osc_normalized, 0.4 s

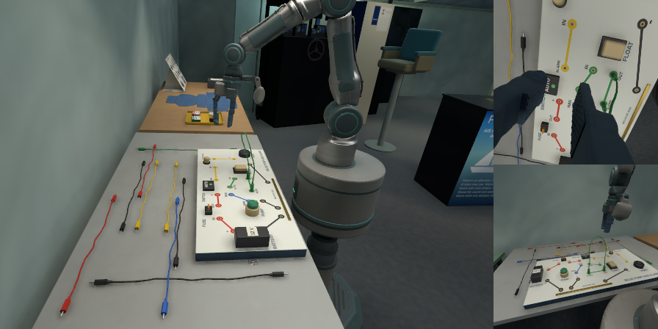R 455 108 250, 3 11 -99, -97 -25 -6, 32. Base. Camera 164 1193 629, 17 -88 -44, -97 -22 7

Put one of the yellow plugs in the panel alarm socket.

[0.197, 0.414, -0.095, 0.160, 0.248, -0.643, 0.29, 0.000, 0.000, 0.000]
